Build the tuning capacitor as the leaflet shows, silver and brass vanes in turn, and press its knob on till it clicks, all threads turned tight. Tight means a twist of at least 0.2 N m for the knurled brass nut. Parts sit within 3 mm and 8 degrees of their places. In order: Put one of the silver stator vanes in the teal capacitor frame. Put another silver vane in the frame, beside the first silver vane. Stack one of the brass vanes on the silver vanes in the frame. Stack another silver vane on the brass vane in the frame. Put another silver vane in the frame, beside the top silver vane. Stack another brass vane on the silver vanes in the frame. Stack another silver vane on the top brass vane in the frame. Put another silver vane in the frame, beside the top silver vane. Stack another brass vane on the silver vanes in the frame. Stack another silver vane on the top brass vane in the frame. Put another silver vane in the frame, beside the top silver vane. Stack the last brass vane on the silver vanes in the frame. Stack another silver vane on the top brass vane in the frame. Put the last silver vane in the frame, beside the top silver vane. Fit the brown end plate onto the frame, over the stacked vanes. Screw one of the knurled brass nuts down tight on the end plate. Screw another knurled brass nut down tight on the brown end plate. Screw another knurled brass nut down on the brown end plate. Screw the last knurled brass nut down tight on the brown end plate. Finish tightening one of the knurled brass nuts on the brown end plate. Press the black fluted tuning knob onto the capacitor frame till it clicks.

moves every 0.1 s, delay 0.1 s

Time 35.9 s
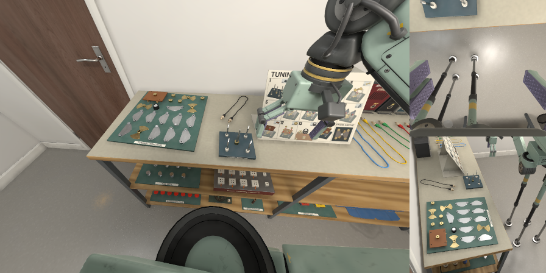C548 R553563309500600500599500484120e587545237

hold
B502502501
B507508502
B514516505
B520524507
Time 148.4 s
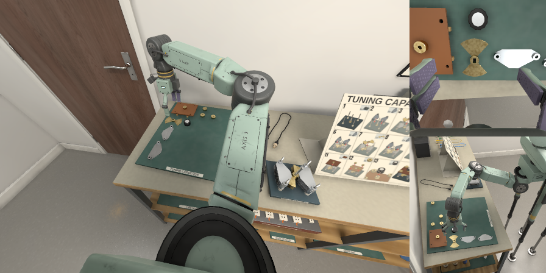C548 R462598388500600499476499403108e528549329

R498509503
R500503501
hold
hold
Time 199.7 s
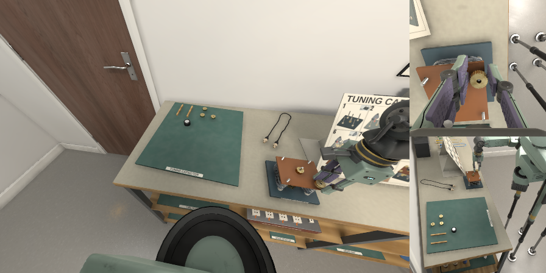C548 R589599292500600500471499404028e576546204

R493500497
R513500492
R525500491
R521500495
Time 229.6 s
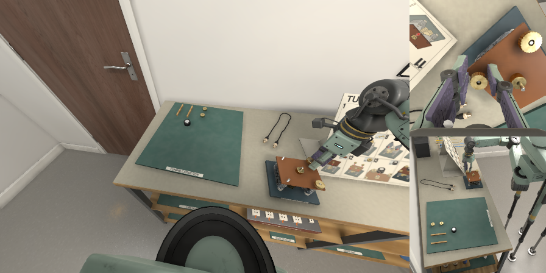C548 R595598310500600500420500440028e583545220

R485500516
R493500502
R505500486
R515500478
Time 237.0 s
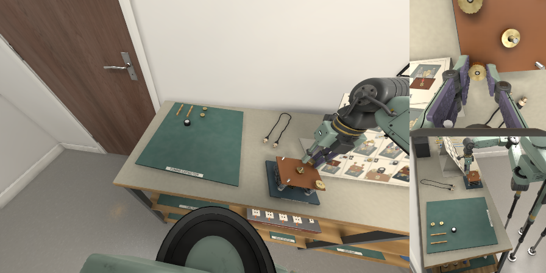C548 R593599312500600500409500540024e584545222

R499500500500531500500
R499500500500528500500e501502501
R499500500500525500500e504510501
R499500500500523500500
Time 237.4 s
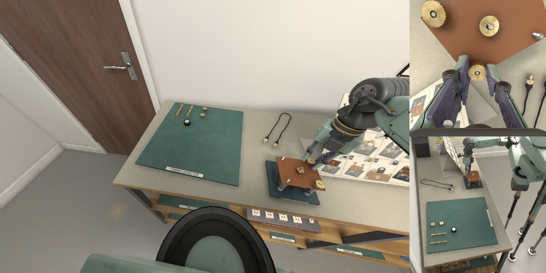C548 R593599312500600500436500577024e584546222

R499500500500521500500
R499500500500520500500
R499500500500518501500
R499500500500517501500e502505500
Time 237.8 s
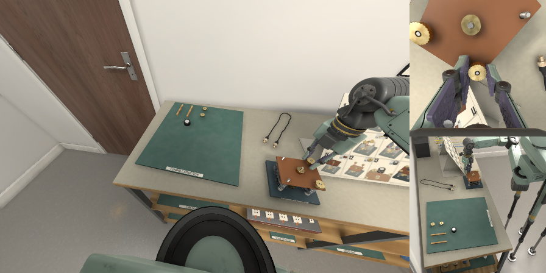C548 R593599312501600500460500592024e583544223

R499500500500517500500e505512500
R499500500500517500500
R499500500500517500500
R499500500500517500500
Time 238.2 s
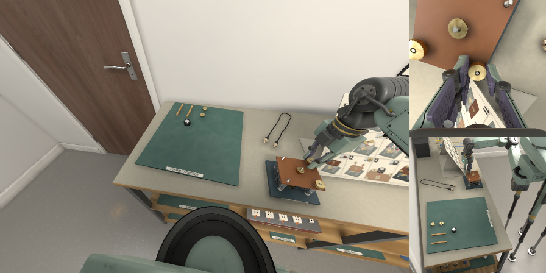C548 R593599312501600500488500599024e584545223

R499500500500517501500
R499500500500518501500e499498500
R499500500500517500500e502505500
R499500500500516500500e504510500
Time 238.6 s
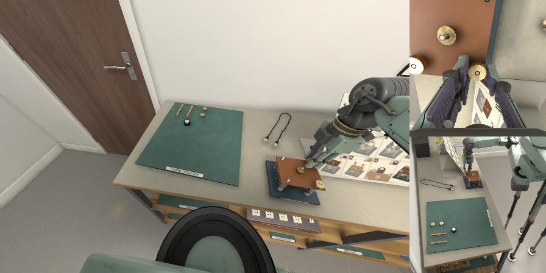C548 R593599312500600500514500599024e584544223

R499500500500512500500
R499500500500509500500
R499500500500507500500
R499500500500506501500
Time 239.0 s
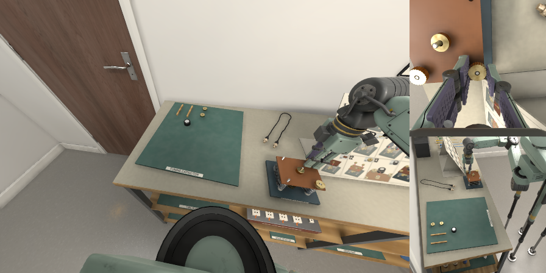C548 R593599312501600500530500595024e584545223

R499499500500506501500
R499499500500506500500
R499499500500506500500
R499499500500506500500
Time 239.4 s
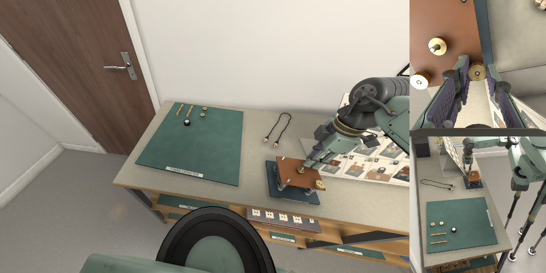C548 R593599312501600500538500592024e584544223

R499499500500506500500
R500500500500498500500
hold
hold
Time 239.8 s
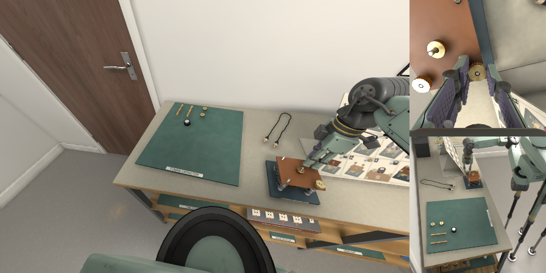C548 R593599312501600500541500591024e584544223

hold
hold
R500500500500499500510
hold
hold
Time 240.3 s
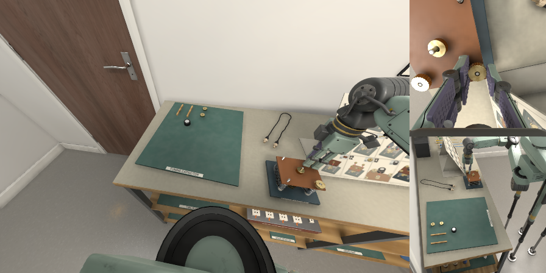C548 R593599312500600499540500592026e584544223

hold
hold
hold
R500488500500500500504
R498477501500498500500
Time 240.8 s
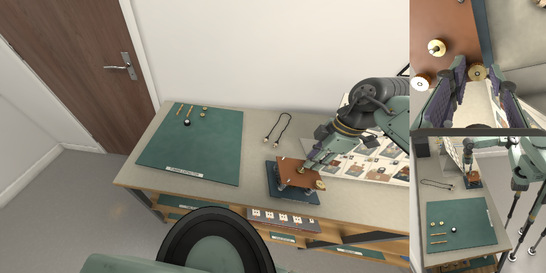C548 R593599312500600499540500592034e583543223

R491471507500489500500e501496509
R482473516500479500500e505501518
R470483528500470500500e508503529
R460495536500463500500
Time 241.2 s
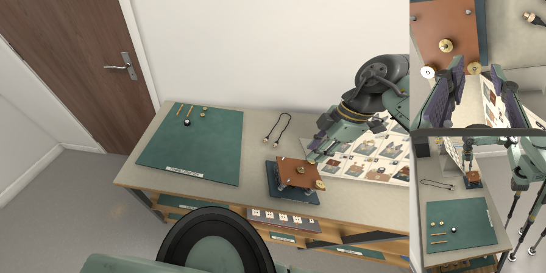C548 R588587317501600500519500598038e585542230

R454501540500460500500
R455503540500461500500
R454504541500460500500
R454507541500460501500
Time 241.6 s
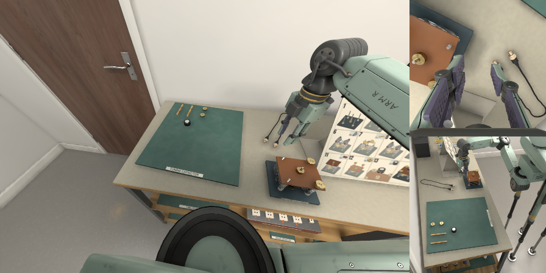C548 R569587335501600500460500592038e588545251

R454508541500460501500
R454509541501460500500
R455510540501460500500
R454510540500459501500
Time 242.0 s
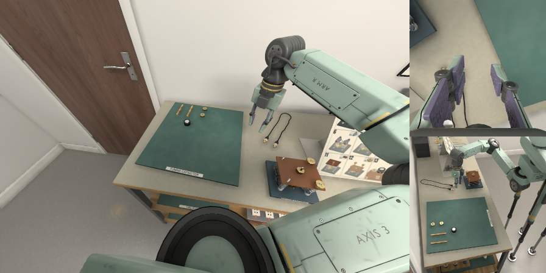C548 R549591353501600500415501552038e584548276

R455509540501461501500
R455509540501461500500
R456510540501461500500
R455510541501460500500
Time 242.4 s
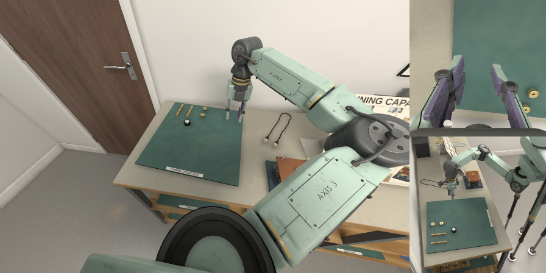C548 R529595370500600499400500495038e574553298

R457510539501462500500
R461508535501465500500
R466508531501469500500
R469508528501472501500
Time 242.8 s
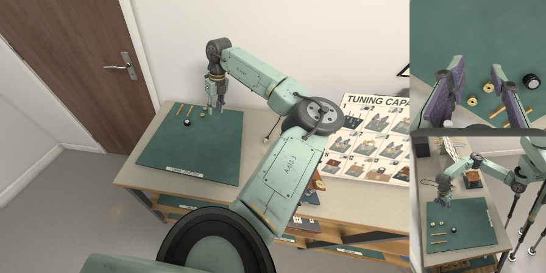C548 R511599387500600499418500442038e559556316

R476510523501477500500
R481512519501481500500
R488514513501487500500
R494514507501493500500
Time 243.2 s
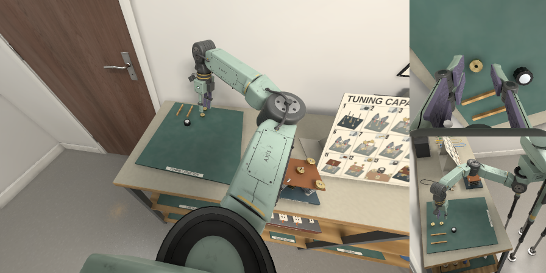C548 R501604396500600499442499419038e549559323

R499509503
R500503501
hold
hold
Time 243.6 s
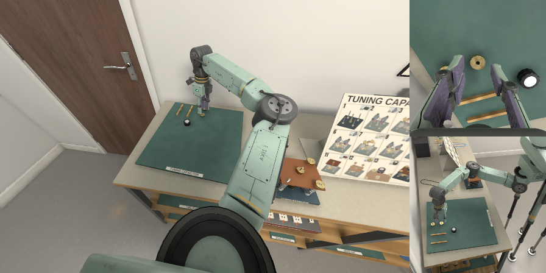C548 R500607397500600500445500416038e549560324

R500507500500501500500
R500513500
R501516500500501500500
R500515500
